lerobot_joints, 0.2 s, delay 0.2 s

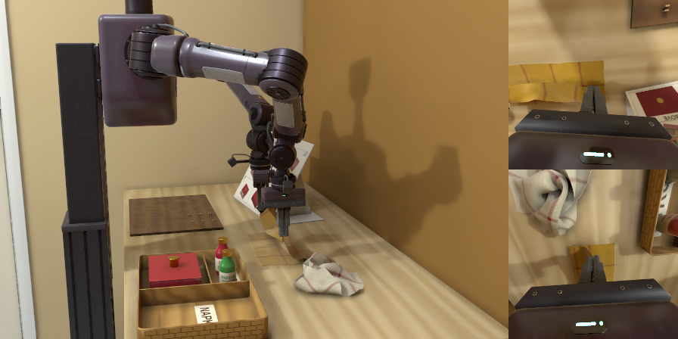R joints 82 30 -118 100 -59 -13 71, 404 -122 93, 0 0 -100, -100 4 0, 2. L joints 82 33 -118 102 -59 -13 146, 403 134 97, 0 0 -100, 20 98 0, 2. Torso joints 849. Base. Camera 5 -1583 573, 21 96 -20, 98 -22 -1
{"right_j1.pos": 82.0, "right_j2.pos": 30.2, "right_j3.pos": -118.2, "right_j4.pos": 100.2, "right_j5.pos": -59.0, "right_j6.pos": -12.6, "right_j7.pos": 70.7, "right_grip.pos": 2, "left_j1.pos": 82.4, "left_j2.pos": 32.6, "left_j3.pos": -118.2, "left_j4.pos": 101.8, "left_j5.pos": -59.1, "left_j6.pos": -12.9, "left_j7.pos": 145.7, "left_grip.pos": 2, "t1.pos": 849.4, "forward.pos": 0.0, "left.pos": 0.0, "turn_left.pos": 0.0}

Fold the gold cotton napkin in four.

{"right_j1.pos": 86.5, "right_j2.pos": 27.7, "right_j3.pos": -116.7, "right_j4.pos": 93.3, "right_j5.pos": -61.7, "right_j6.pos": -4.9, "right_j7.pos": 67.4, "right_grip.pos": 3, "left_j1.pos": 87.7, "left_j2.pos": 30.2, "left_j3.pos": -115.5, "left_j4.pos": 94.3, "left_j5.pos": -63.3, "left_j6.pos": -4.3, "left_j7.pos": 142.1, "left_grip.pos": 3, "t1.pos": 848.2, "forward.pos": -0.2, "left.pos": 0.0, "turn_left.pos": 0.0}
